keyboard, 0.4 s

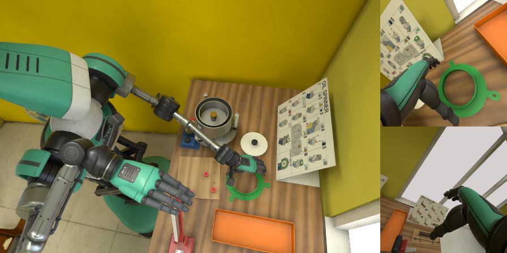R -92 558 147, 46 87 -19, 80 -50 -33, 96, tips 15 -12 123, 21 106 124, 4 106 125, -13 107 122, -28 104 102. L 162 1049 346, -1 100 0, -100 -1 1, 96, tips 15 31 112, 21 -124 112, 4 -125 114, -13 -125 109, -29 -121 89. Base. Camera 1129, -7 86 50, 100 8 0

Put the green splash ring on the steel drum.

L> d3 f32 s6 q4
